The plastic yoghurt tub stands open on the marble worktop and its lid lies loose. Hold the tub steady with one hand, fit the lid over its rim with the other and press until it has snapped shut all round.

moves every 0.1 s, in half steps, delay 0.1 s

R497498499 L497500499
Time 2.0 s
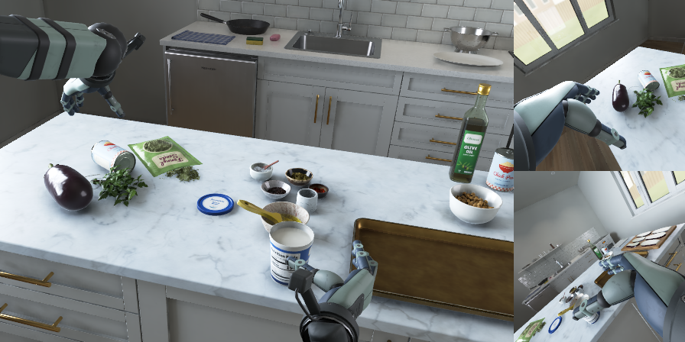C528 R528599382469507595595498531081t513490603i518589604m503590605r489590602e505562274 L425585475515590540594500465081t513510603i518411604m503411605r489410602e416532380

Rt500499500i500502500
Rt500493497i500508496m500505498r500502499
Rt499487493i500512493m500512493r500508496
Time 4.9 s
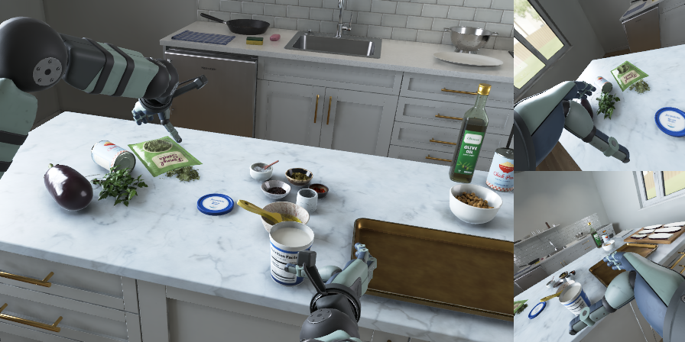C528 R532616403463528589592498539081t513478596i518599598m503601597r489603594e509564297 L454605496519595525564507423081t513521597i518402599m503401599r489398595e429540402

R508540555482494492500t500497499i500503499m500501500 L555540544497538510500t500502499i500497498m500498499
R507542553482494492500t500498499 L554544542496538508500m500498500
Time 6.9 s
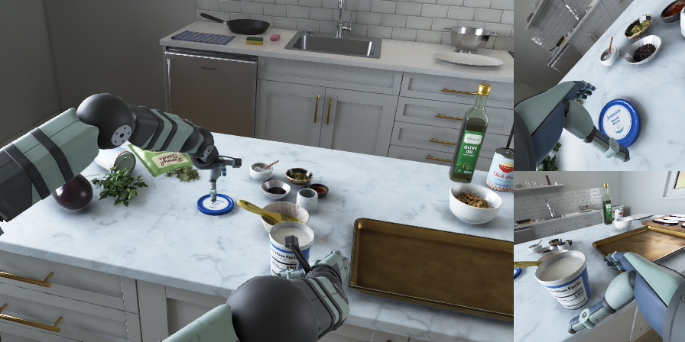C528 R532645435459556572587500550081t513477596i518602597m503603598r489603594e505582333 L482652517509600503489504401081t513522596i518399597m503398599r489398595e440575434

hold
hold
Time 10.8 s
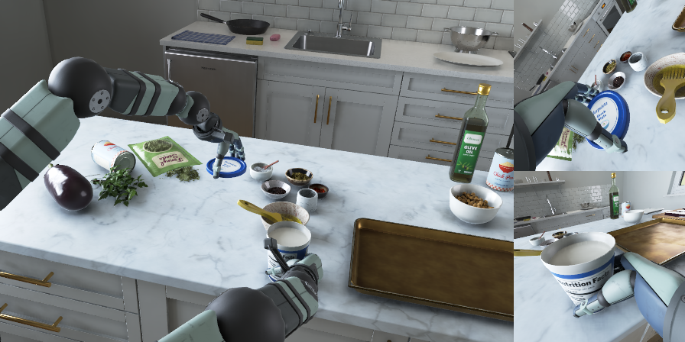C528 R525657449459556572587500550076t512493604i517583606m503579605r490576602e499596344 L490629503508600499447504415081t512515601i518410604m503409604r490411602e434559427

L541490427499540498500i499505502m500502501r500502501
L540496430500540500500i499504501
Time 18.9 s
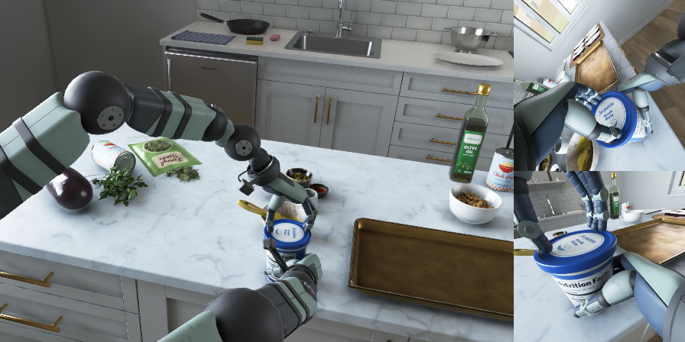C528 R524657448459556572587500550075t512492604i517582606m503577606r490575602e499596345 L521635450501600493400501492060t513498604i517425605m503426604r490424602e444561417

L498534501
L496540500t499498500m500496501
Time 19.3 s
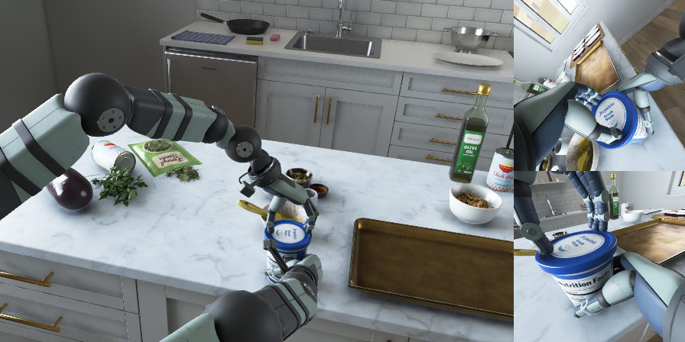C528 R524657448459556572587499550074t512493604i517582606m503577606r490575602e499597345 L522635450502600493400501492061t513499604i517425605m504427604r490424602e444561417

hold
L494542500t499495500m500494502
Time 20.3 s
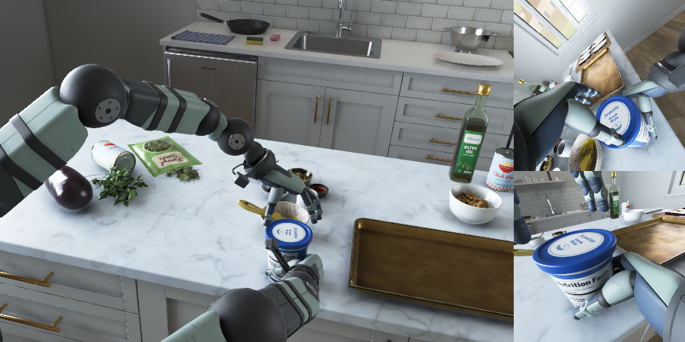C528 R525657449459556572587500550078t511490603i517584606m503578606r490576602e499596344 L521629451513598488401512491081t512509604i517413605m503401605r489411602e440557418

R514478469t501493496i500510495m500512499r500512500 L478454499489500466500
R520472463t501490495i500513494m500516496r500515497 L477458500487500466500
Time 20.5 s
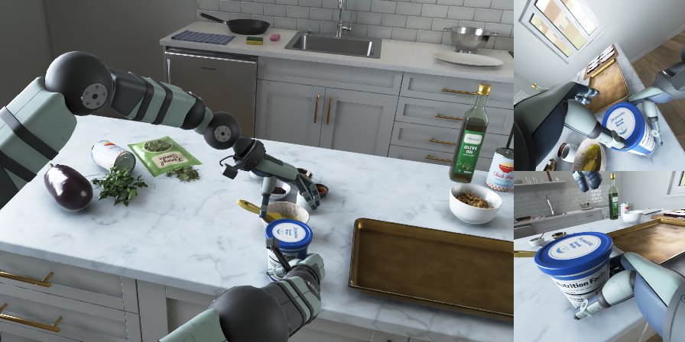C528 R526655447459556572587500550080t511490603i517584606m503580606r490578602e500594343 L520623450525596484403524491081t512512603i517411604m503405605r489409602e436554420

R524468455t501490494i500516491m501515494r500514496 L475462501487500466500t500499500
R524460450t502490494i500514492m501512493r500513494 L470464500489500466500m500501500
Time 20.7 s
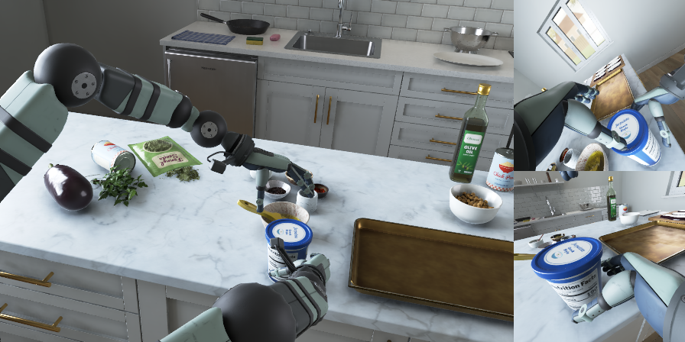C528 R528653443459556572587500549081t512485601i517590604m503590605r490588602e502591340 L518618451536591480407535489081t513512603i517410604m504409605r489409601e431552423

R526454450t498495496i500510493m500508495r500510495 L466464500489500466500
R523454453t500498498i501507495r500507496 L461466499490500467500
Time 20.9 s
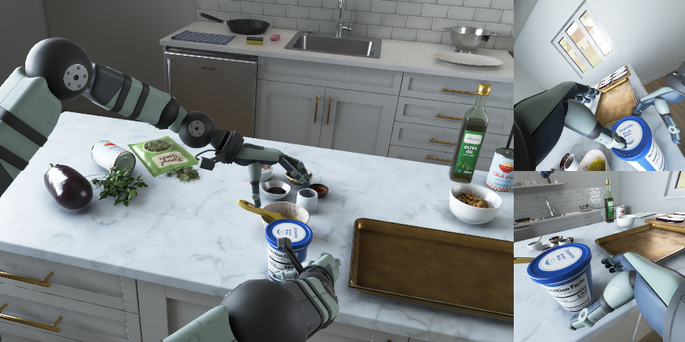C528 R531649439459556572587500549081t513478597i517598600m503598600r490596598e504586336 L515615451547585477412546488081t513511603i517410604m504409605r489409601e427551426

R519458461i501504496m500502499 L458468501490500467500
R514464469i501503497 L456470502488500468500
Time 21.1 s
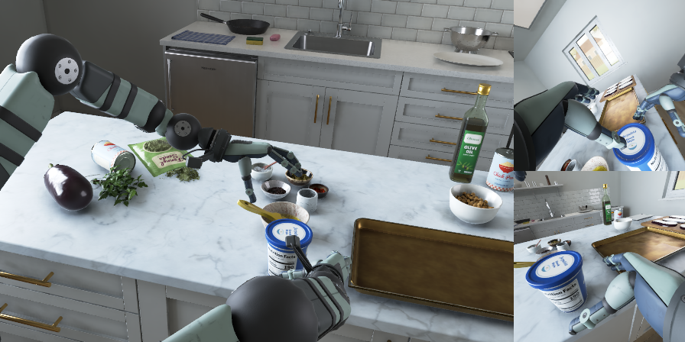C528 R533644434459556572587500549081t512476595i517601599m503602598r490601595e505581332 L512611451557578474418556486081t513511603i517410604m504409605r489409601e422551429

R511470477i500503497 L456468502490502472500
R507480485i500503497 L466474500492502479500
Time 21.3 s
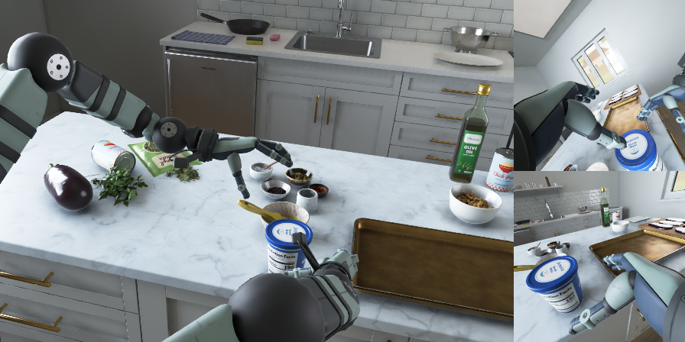C528 R535640431459556572587500549081t512477596i518601598m503602598r490603595e506578329 L508607451566569471425564483081t513511603i517410604m504409605r489409601e417552433

Ri500503497 L482488498
R500496496i500503497 L496498495499500498500
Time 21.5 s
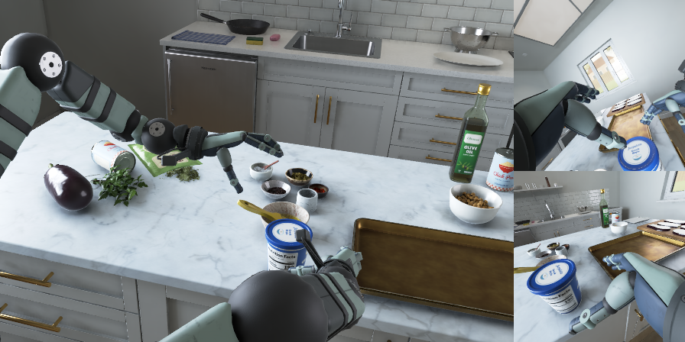C528 R536638429459556572587500549081t512477595i518601598m503602598r490603594e506576328 L504604452571563468431570482081t513511603i517410604m504409605r489409601e414552436

Ri500503497
Ri500503497
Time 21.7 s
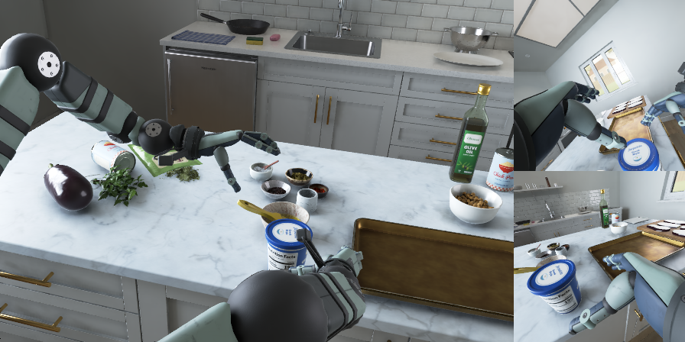C528 R536638429459556572587500550081t512477595i518601598m503602598r490603594e506576328 L503604452572562468431570481081t513511603i517410604m504409605r489409601e413553436

Ri500503497
Ri500503497
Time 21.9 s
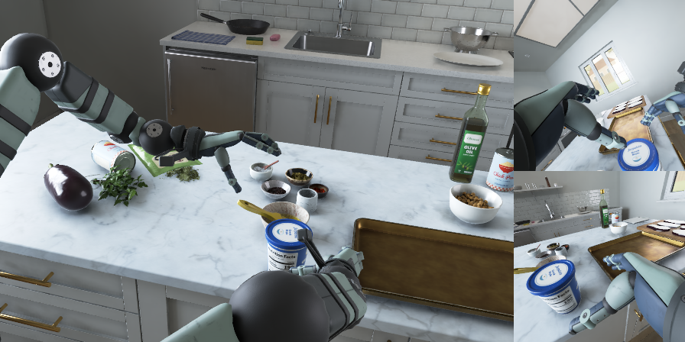C528 R536638429459556572587500550081t512477595i517601598m503602598r490603594e506576328 L504604451572562468431570481081t513511603i517410604m504409605r489409601e413553436

Ri500503497
Ri501503497
Ri501503497
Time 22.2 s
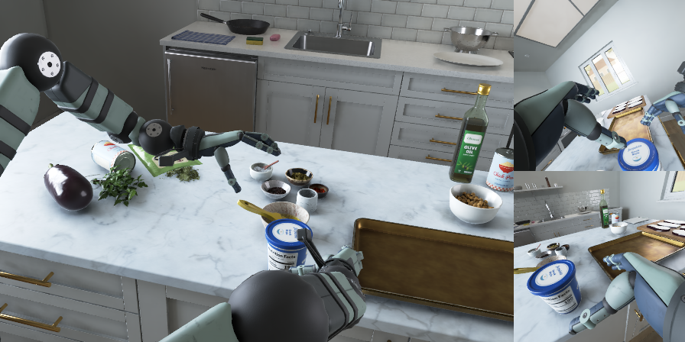C528 R536638429459556572587500550081t512477595i518601598m503602598r490603594e506576328 L504604451572562468431570481081t513511603i517410604m504409605r489409601e413553436

Ri500503497
Ri500503497
Ri500503497
Ri500503497
Ri500503497
Ri500503497
Ri500503497
Ri501502497
hold
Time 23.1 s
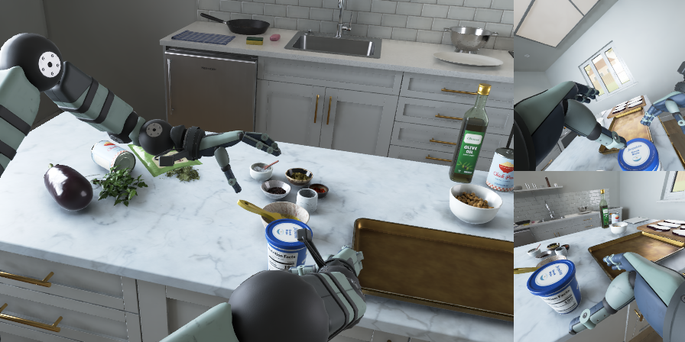C528 R536638429459556572587500550081t512477595i517602598m503602598r490603594e506576328 L504604451572562468431570481081t513511603i517410604m504409605r489409601e413553436

hold
Ri500500499
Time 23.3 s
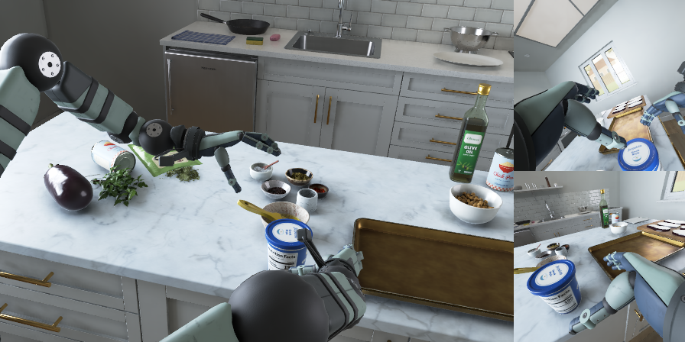C528 R536638429459556572587500550081t512477595i518603596m503602598r490603594e506576328 L504604451572562468431570481081t513511603i517410604m504409605r489409601e413553436

hold
hold
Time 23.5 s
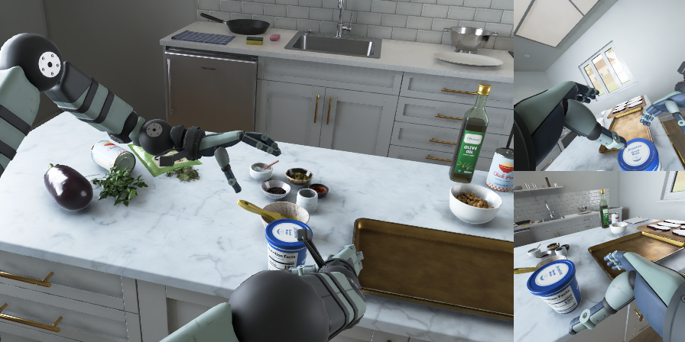C528 R536638429459556572587500550081t512477595i518603596m503602598r490603594e506576328 L504604451572562468431570481081t513511603i517410604m504409605r489409601e413553436

Ri500499501
hold
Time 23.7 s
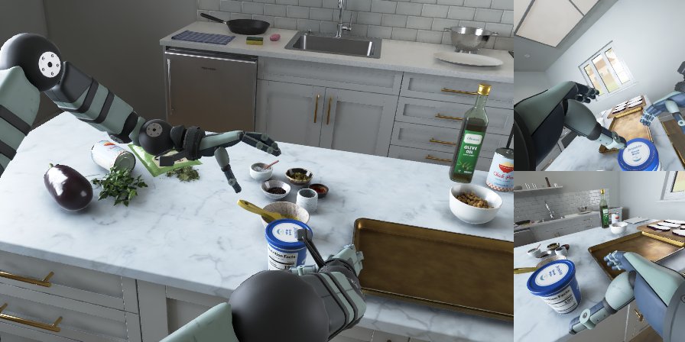C528 R536638429459556572587500550081t512477596i518603596m503602598r490603594e506576328 L504604451572562468431570481081t513511603i517410604m504409605r489409601e413553436

hold
hold
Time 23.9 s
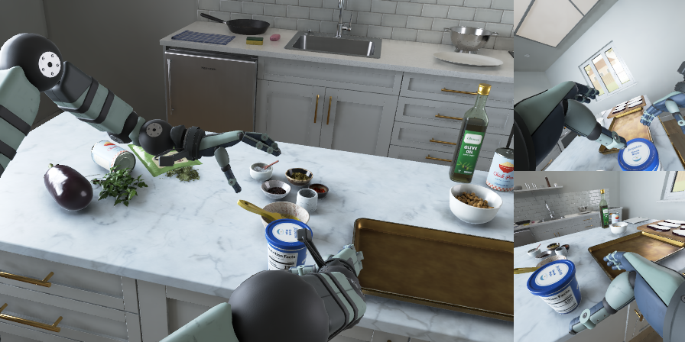C528 R536638429459556572587500550081t512477595i518602596m503602598r490603594e506576328 L504604451572562468431570481081t513511603i517410604m504409605r489409601e413553436

hold
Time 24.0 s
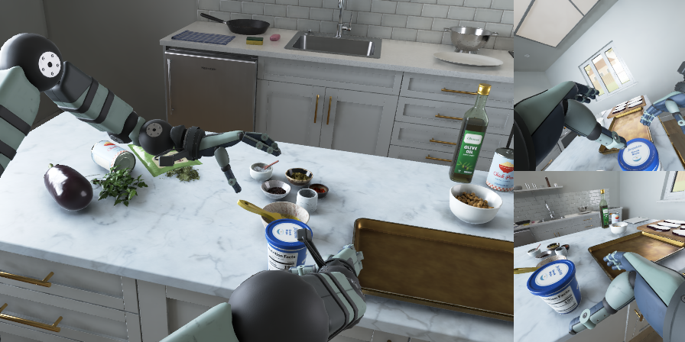C528 R536638429459556572587500550081t512477595i518602597m503602598r490603594e506576328 L504604451572562468431570481081t513511603i517410604m504409605r489409601e413553436

hold
hold
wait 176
done
